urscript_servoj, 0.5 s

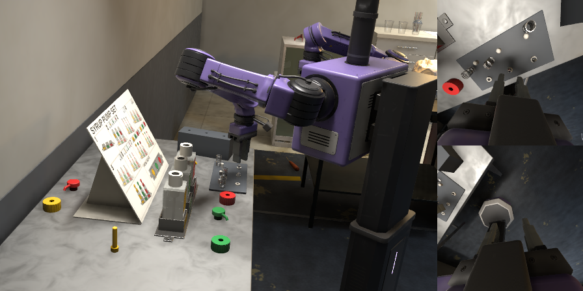R joints 81 80 119 137 -28 -132 108, 339 -269 263, 0 0 -100, -2 -100 0, 52. L joints 103 26 63 116 -67 -77 108, 383 46 77, 0 0 -100, -2 -100 0, 26. Torso joints 762. Base. Camera -546 1337 705, 58 -73 -35, -76 -64 8
servoj([1.4189, 1.4026, 2.0704, 2.3932, -0.4812, -2.3063, 1.8776]) # right
rq_move(114) # right
servoj([1.7936, 0.4498, 1.0912, 2.0253, -1.1706, -1.3486, 1.8842]) # left
rq_move(184) # left
set_torso([0.762])
set_base([0.000, 0.000, 0.0000])

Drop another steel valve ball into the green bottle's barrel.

servoj([1.4153, 1.4042, 2.0701, 2.3956, -0.4874, -2.3013, 1.8742]) # right
servoj([1.6820, 0.4142, 1.0429, 1.9601, -1.3080, -1.2786, 1.8788]) # left
set_torso([0.763])
set_base([0.000, 0.000, -0.0004])
